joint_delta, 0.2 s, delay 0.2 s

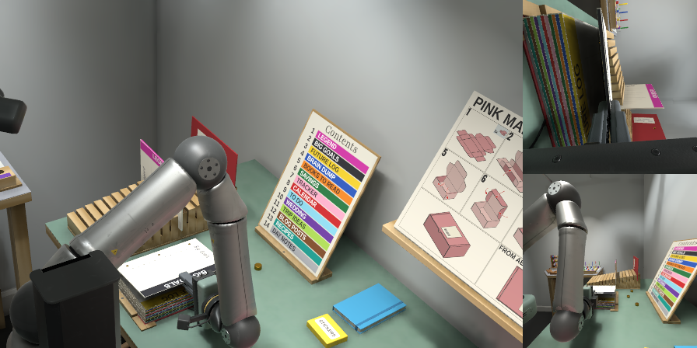R joints 85 52 -22 127 82 100 -90, 164 -358 75, 99 1 -14, 14 0 99, 2. Torso joints 493. Camera -1069 356 1282, 68 -49 -54, -56 -83 6

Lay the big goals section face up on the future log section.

R502513504495503499493498
